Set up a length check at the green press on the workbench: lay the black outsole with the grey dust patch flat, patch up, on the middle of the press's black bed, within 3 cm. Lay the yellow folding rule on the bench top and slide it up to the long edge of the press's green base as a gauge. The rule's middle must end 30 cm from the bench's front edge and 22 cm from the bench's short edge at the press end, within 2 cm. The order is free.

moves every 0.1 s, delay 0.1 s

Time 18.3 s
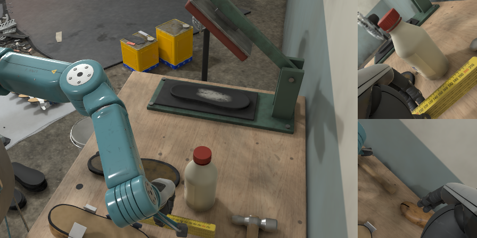C541 R464621292500600500596500473096t515488623i521606624m504606625e395603249 L491666360500600500474500404012t515466624i521440625m504439625e455604400

L488494509e500482509
L493499506e500491506
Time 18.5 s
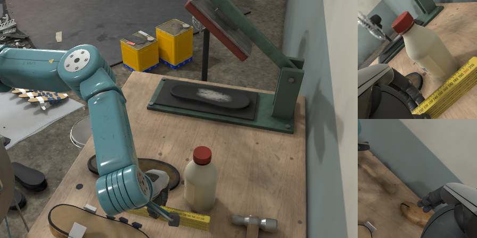C541 R464621292500600500596500473096t515488623i521606624m504606625e395602249 L488663362501600500474500404012t515466624i521440625m504439625e455600403

L498499502
hold
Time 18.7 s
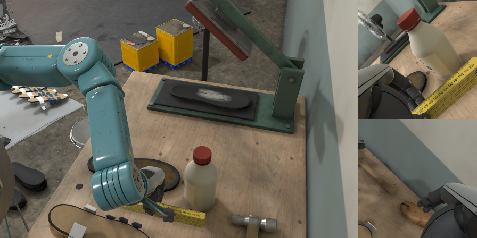C541 R464621292500600500596500473096t515488623i521606624m504606625e395603249 L487663363500600500474500404012t515466624i521440625m504439625e455599403

hold
L492500506
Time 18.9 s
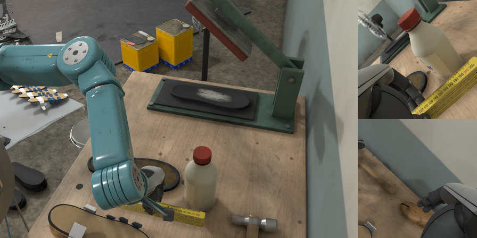C541 R464621292500600500596500473096t515488623i521606624m504606625e395602249 L487663363500600500474500404012t515466624i521440625m504439625e455599403

L482500513
L471499521e501482523
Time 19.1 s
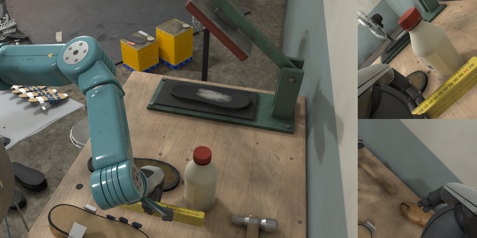C541 R464621292500600500596500473096t515488623i521606624m504606625e395602249 L485663364500600500474500404012t515466624i521440625m504439625e456598407

L463499528e499476528
Re500501500 L467499537e497476533
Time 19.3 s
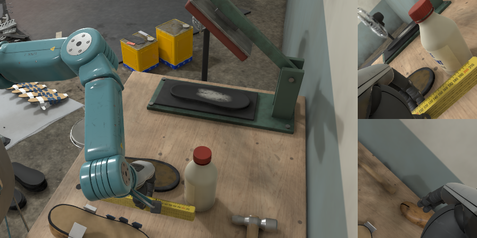C541 R464621292500600500596500473096t515488623i521606624m504606625e396603249 L478663369501600500474500404012t515466624i521440625m504439625e455593413

L477500545e496479537
L493500550e496486542
